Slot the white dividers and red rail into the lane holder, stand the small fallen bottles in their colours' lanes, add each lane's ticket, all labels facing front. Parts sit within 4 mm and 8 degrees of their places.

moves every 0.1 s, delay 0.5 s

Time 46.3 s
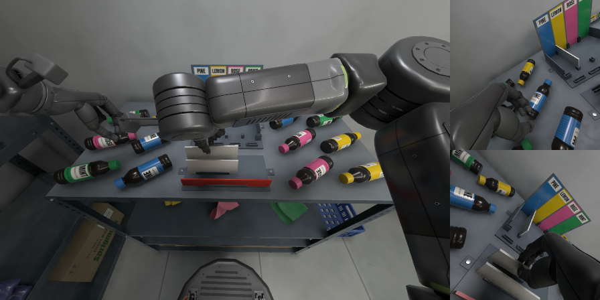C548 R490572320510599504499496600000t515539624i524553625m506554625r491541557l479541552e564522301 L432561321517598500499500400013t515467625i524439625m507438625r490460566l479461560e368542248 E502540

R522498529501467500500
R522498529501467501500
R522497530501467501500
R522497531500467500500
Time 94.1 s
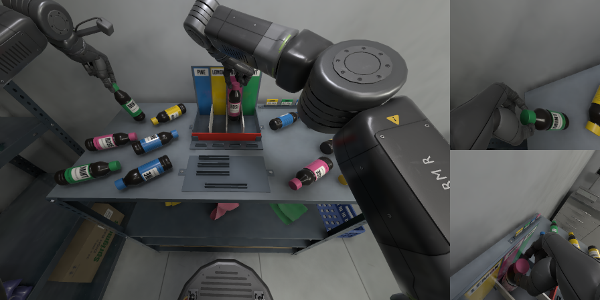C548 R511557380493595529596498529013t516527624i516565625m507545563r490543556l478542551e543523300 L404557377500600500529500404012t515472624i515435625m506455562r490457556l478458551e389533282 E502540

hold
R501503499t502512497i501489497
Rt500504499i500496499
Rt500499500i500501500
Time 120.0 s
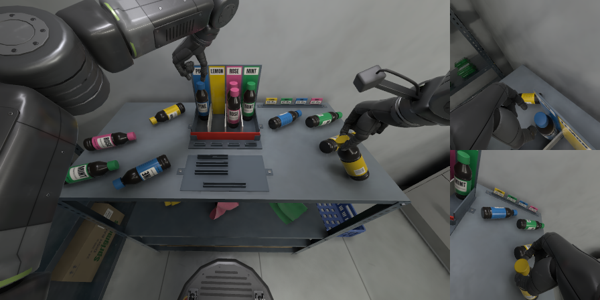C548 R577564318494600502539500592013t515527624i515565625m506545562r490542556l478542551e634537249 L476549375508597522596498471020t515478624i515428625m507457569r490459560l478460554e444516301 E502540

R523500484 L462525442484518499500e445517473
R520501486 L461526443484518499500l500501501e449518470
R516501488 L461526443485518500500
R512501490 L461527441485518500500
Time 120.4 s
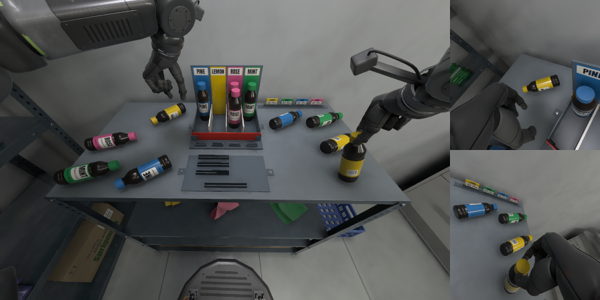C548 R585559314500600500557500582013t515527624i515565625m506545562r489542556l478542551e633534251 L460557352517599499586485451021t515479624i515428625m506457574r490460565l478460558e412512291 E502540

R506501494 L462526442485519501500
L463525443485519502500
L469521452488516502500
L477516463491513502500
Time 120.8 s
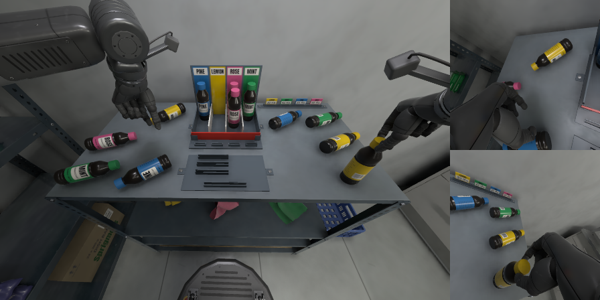C548 R593559309500600500557500582013t515527624i515565625m506545562r489542556l478542551e636538242 L446567329515596477573473437021t515479624i515428625m506457574r490460566l478461560e392518280 E502540

L487509478494508501500
hold
hold
hold
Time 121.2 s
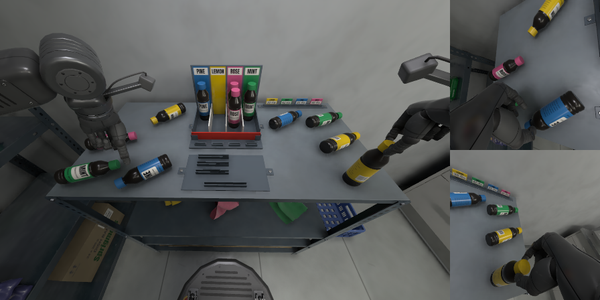C548 R594559308500600500557500582013t516527624i515565625m506545562r489542556l478542551e637539241 L432576308506590458557462427021t515479624i515428625m506457574r490460566l478461560e378528267 E502540

hold
L500500500
hold
L500501501
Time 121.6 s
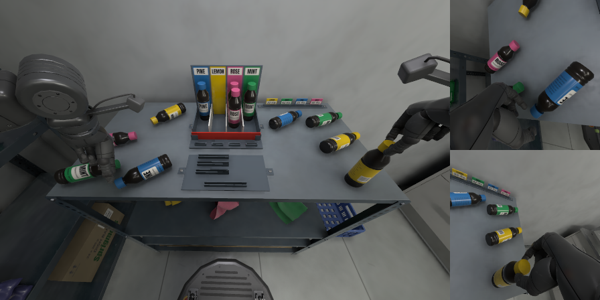C548 R594559308500600500557500582013t515527624i515565625m506545562r489542556l478542551e637539241 L429578302502588453552459425021t515479624i515428625m506457574r490460566l478461560e375531263 E502540

hold
hold
hold
R500501500t500513497i502488497 L501506500t500501500i500499500e502498501
Rt500504499i501496499 L501513500500500501500
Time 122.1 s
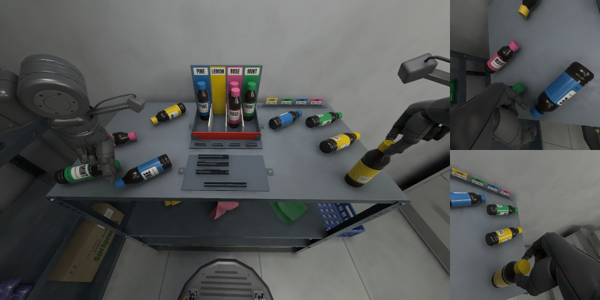C548 R594559308500600500557500582013t515527624i515565625m506545562r489542556l478542551e637539241 L429578302502588453552459425021t515479624i515428625m506457574r490460566l478461560e375531263 E502540

Rt500499500i500501500 L501519500
Rt500499500i500501500 L500521500
Rt500498500i500502500 L500518500
R500500499501499500500t500498500i500502500 L500513500
R500499497502495502500t501495500i500505500m500499502r500499501l500499501 L500506500
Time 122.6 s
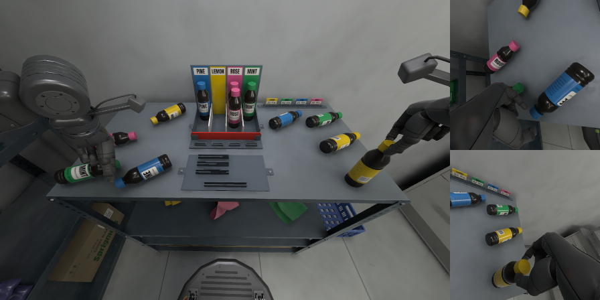C548 R594559308500600500557500582013t515527624i515565625m506545562r489542556l478542551e637539241 L429580303502588453552459425022t515479624i515427625m506457574r490460566l478461560e375530264 E502540

R501497494503488505500t500496500m500499506r501497503l500500503
R501497493504477510500i500504500r500498506l500499504
R503497493505467514500m500500506r500499505l501497504 L500499499
R504499496505461517500m500500506l501498505
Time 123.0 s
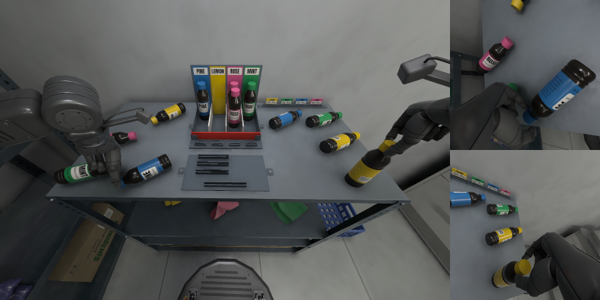C548 R594559308500600500557500582017t515525624i515567625m506545562r489542556l478542551e637539240 L429587303501588453553459425022t515479624i515427625m506457574r490460566l478461560e375533264 E502540

R504499499504460518500r500500502l501499503
R503499502502459519500m500500504r500500502
R502500503499460519500r500500502l500500502
R502500504496460518500r500500502
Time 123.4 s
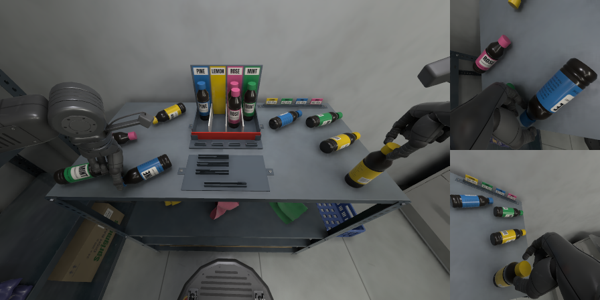C548 R594559306492600503540501592023t515521624i515572625m506544568r490540560l478541554e639546229 L429588303501588453553459425022t515479624i515427625m506457574r490460566l478461560e375533264 E502540

R501501504494460517500r500500502
R500501505492459516500
R499501505490460515500l501500500e495482550
R498500504490465512500e492482548 Le500497499
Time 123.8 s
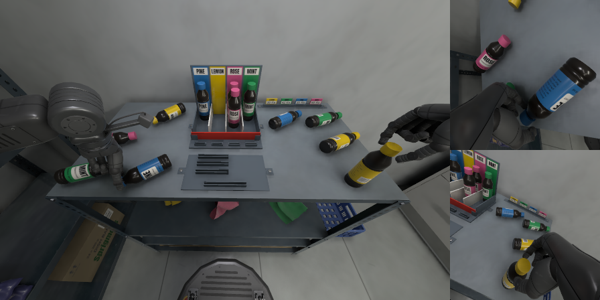C548 R595559306469595496489501599023t515520624i515573625m507544574r490540563l479539558e639551221 L429588303501588453553459425022t515479624i515427625m506457574r490460566l478461560e375533264 E502540

R498500503492473509500
R499500501495484505500
hold
hold
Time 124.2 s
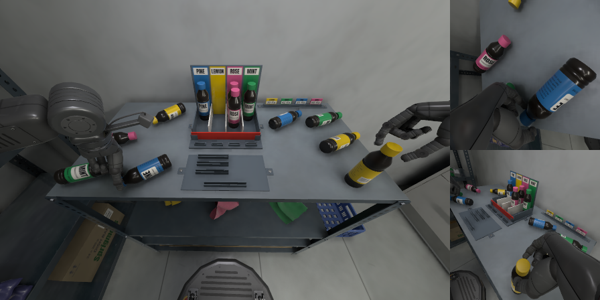C548 R595559306458586472446501584023t515520624i515573625m507544574r490540565l478539560e639547230 L429588303501588453553459425022t515479624i515427625m506457574r490460566l478461560e375533264 E502540

hold
hold
hold
Rt500502500i500498500 L499500499t500498500i500502500
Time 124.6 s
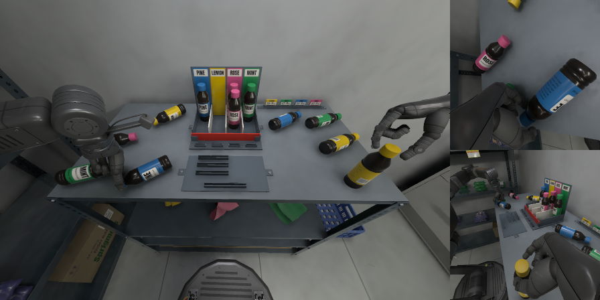C547 R595560307462576448419500558023t515520624i515573625m507544574r490540566l479539560e636543246 L429589303501588453553459425022t515479624i515427625m506457574r490460566l478461560e375533264 E502540

Rt500505500i500496500 L499501499500499500500t500496500i500504500
hold
Rt500504500i500496500 Lt500497500i500504500
Rt500504500i500496500 Lt500497500i500504500
Ri500496500 Li500504500
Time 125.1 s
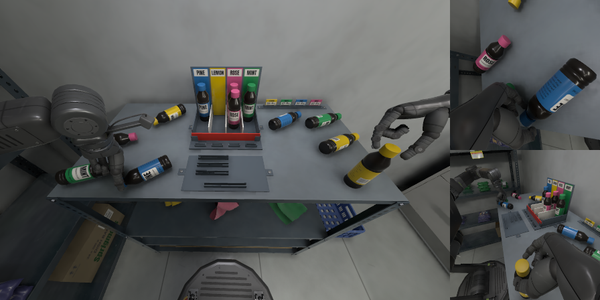C547 R595560307463576448419500558023t515520624i515573625m507544574r490540566l479539560e636543246 L429589303501588453553459425022t515479624i515427625m506457574r490460566l478461560e375533264 E502540

Rt500499500i500495500 Lt500497500i500504500
Rt500503499i500496499 Lt500497500i500504500
Rt500510497i501490497m500500497r500501498l500500498 Lt500498500i500503499
R500499499t501518495i502486495r500500497 Lt501492498i501509497m500500498r500500498l501499498
Ri502485495m500500497l501500497 Lt501485496i502515495m500500497r500500497
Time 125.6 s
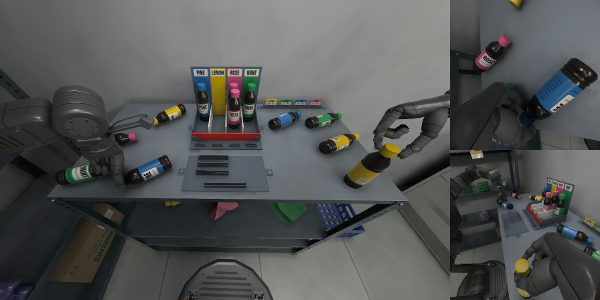C547 R595560307463576448419500558015t515526624i515567626m507544574r490540566l479539560e636543246 L429590303501588453553459426014t515474624i516432625m506457574r490460566l478461560e375533264 E502540

Rt502517496m500500497r500500497 Lt501484495i502515495l501499497
Rm500500497r500500497l501501497 Lt501484496i502515496m500500497r500500497
Rm500500497 Lm500500497r500500497l500500498
Rm500500497r500500497l500500498 Lm500500497l500500498
Rm500500497l500500498 L499498499i502516495m500500497r500500497l500500498
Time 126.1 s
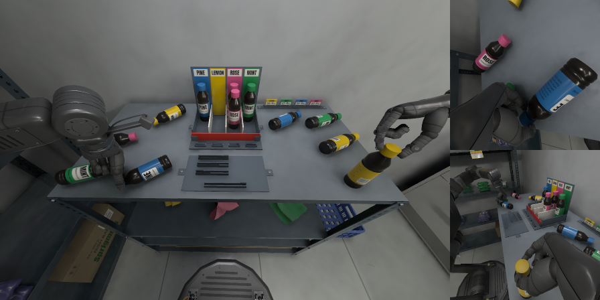C547 R595560307463576448419500558013t515527624i515565625m507544572r490540564l479539558e636543246 L429590303501588453553459426013t515474624i516434625m506457573r490460566l478461559e375533264 E502540

hold
Rm500500497r500501498l500501498 Lm500500497r500499497l500499498
L500499499
Lm500500497r500499498l500499498
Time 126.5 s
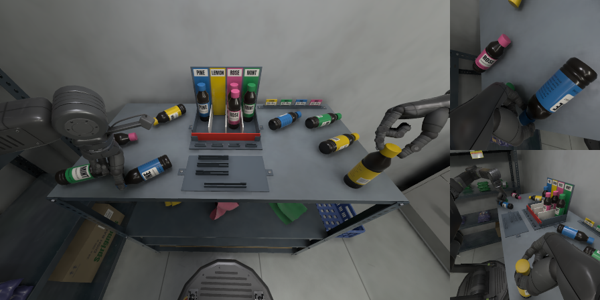C547 R595560307463576448419500558012t515528624i515566625m507544568r490540560l479540555e636543246 L429590303501588453553459426011t515472624i516434625m506457569r490460561l479460556e375533264 E502540

Rm500501498r500501499l500501499
R499495499 L500496499503500500500
R499488499 L501489499507499502500m500498499r499499499l500499499
R496478500501502500500r499501499l500501499 L503478499513499504500
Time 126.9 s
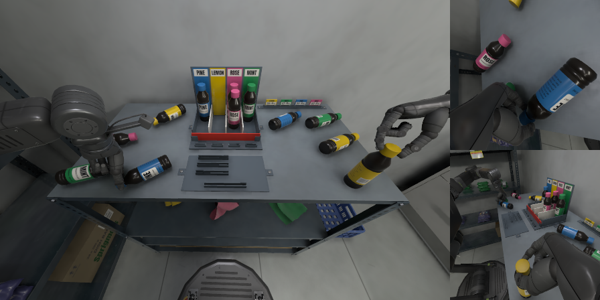C547 R595560307463576448419500558012t515528624i515566625m507544565r490540558l479540553e636543246 L429589303501588453553459426011t515472624i516434625m506457566r490460559l479459553e375533264 E502540

R492469501501504499500 L505468499519498506500
R482466504501508499500 L508460500523498506500r500498499l500500499
R470471507501513499500 L511456502523499505500e509478500
R459479511501519500500e501494494 L515455506519499503500e511469500
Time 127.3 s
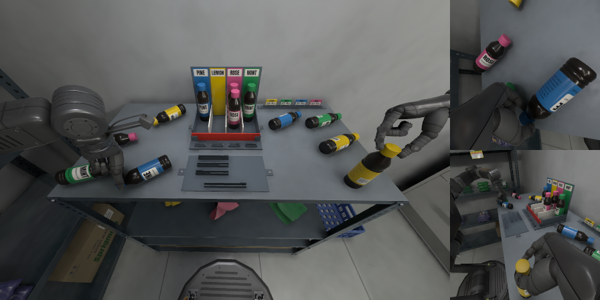C547 R595560307463576447419500558013t515528624i515566625m507545563r490541557l478541552e636543246 L429589303501588453553460426011t515472624i515434625m506457563r490459557l478459552e375533264 E502540

R451488514501523499500 L517457509515499500500e514468501
R446492515501525499500 L519461511511499498500e514472503
R443495515501526499500 L520468512508500496500
R442495515501527499500 L518476512505500495500
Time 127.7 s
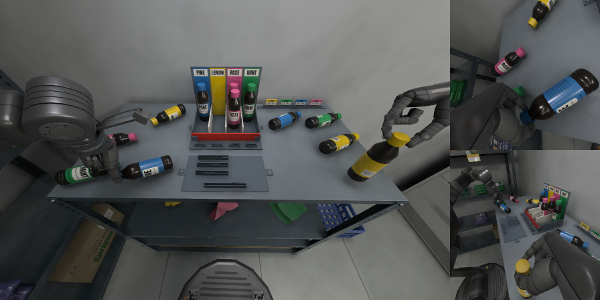C547 R591549308460577451423500564013t515528624i515566625m507545562r490542556l478542551e635540247 L431577304495597477557484420012t515472624i515434625m506455563r490457556l478458551e376527263 E502540

R442495516502527499500 L514483510503500495500
R441495516501527499500 L508490506
R440495516501527499500e487472521 L503495503501500498500
R440495515501527499500
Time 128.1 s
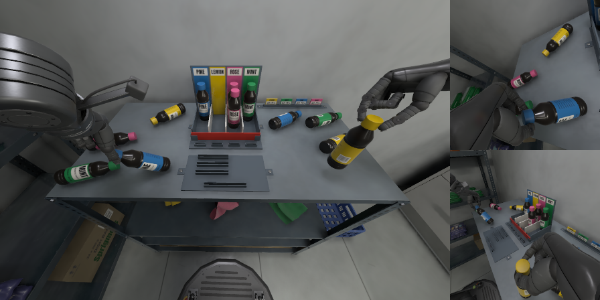C548 R572544314449578465444501583013t515528624i515566625m507545562r490542556l478542551e636538245 L438562308495600496558500419012t515472624i515434625m506455563r490457556l478458551e381516264 E502540

R440495515501527498500 L499499499
R441496515501527498500
R441496516500527498500e451447539
R441496516500528499500e439445539
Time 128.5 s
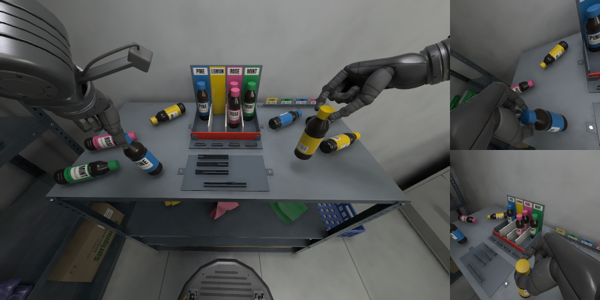C548 R551543321442580484475501597013t515528624i515566625m507545562r490542556l478542551e633532250 L443556312500600500558500419012t515472624i515434625m506455563r490457556l478458551e383514266 E502540

R442495517500528499500e429448537
R445495520500528499500e422456534
R450495525500528499500e419464529
R458496532500529499500
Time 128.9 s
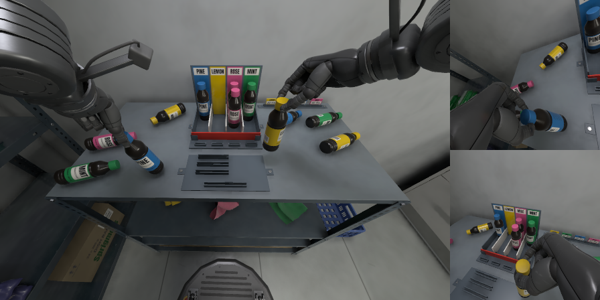C548 R529542327442581505509500600013t515528624i515566625m507545562r490542556l478542551e620515263 L443556312500600500558500419012t515472624i515434625m506455563r490457556l478458551e383514266 E502540

R467496538500529499500
R476497544499528499500
R485497550499528499500
R492498554499527499500
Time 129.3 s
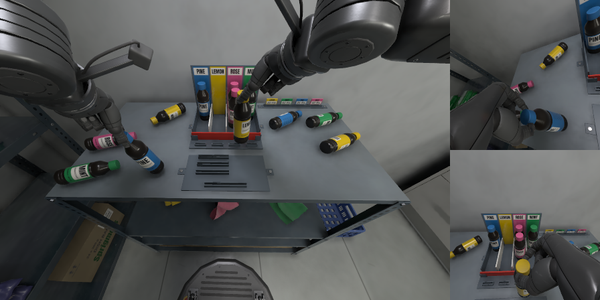C548 R508541335449583524542500591013t515528624i515566625m507545562r490542556l478542551e593497276 L443556312500600500558500419012t515472624i515434625m506455563r490457556l478458551e384514266 E502540

R496497555500526500500
R499497551500523500500e445535522
R500497542500519500500e451538519
R502499530500514500500e461534514
